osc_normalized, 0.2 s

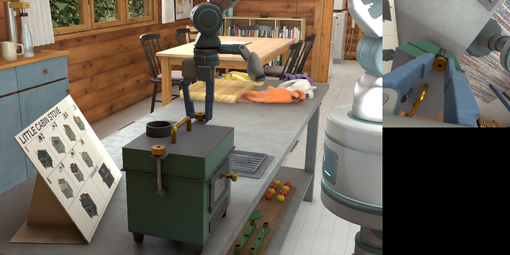R 509 83 258, 0 1 -100, -100 7 0, 27. Base. Camera 479 1291 590, 5 -96 -29, -100 -5 0

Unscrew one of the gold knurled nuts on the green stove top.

[0.009, -0.034, 0.001, -0.005, 0.010, 0.706, 1.00, 0.000, 0.000, 0.000]
